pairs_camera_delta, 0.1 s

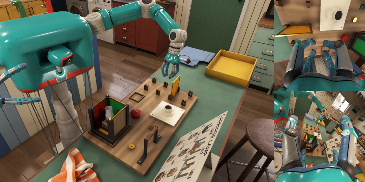R -345 -21 609, 71 -36 61, 66 64 -40, 126, tips 0 -73 123, 72 0 123, 0 72 123, -72 0 123. L 176 -89 1082, -16 90 42, 21 44 -87, 30, tips 0 21 123, 22 0 123, 0 -22 123, -22 0 123. Camera 1628, 2 -80 -60

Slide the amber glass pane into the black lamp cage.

R: position x=+0 y=+0 z=+0 | L: position x=+40 y=-8 z=+25 rotation rx=+0.5 ry=+0.3 rz=-0.4 grip=+1 thumb thumb_x=+0 thumb_y=+0 thumb_z=+0 index index_x=+0 index_y=+0 index_z=+0 middle middle_x=+0 middle_y=-1 middle_z=-1 ring ring_x=+0 ring_y=+0 ring_z=+0
